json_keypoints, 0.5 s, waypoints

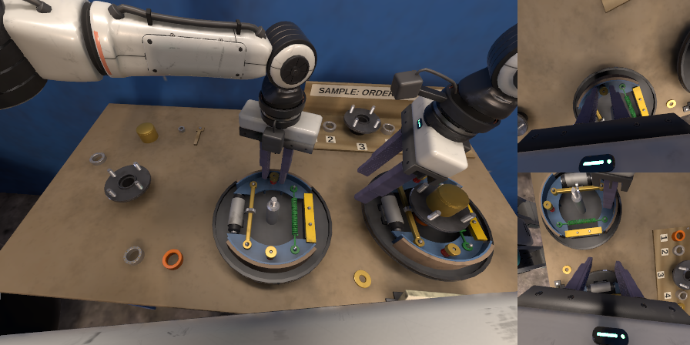R 362 -226 147, 10 23 -97, 92 -40 0, 54. L 424 -60 105, 0 0 -100, -40 -92 0, 27. Base. Head -4 54. Camera 143 -5 507, 58 -4 -81, -7 -100 0
{"right": {"points": [350.6, -253.6, 263.0, 328.2, -211.3, 146.8, 396.5, -241.0, 146.7]}, "left": {"points": [423.2, -60.7, 225.0, 414.1, -82.1, 104.9, 433.1, -38.7, 105.1]}, "base": [0.0, 0.0, 0.000], "head": [-0.074, 0.947]}

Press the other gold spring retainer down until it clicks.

{"right": {"points": [350.5, -253.6, 263.0, 328.2, -211.4, 146.8, 396.4, -241.0, 146.7]}, "left": {"points": [423.9, -60.6, 235.8, 418.5, -74.0, 115.8, 430.3, -47.1, 115.9]}}
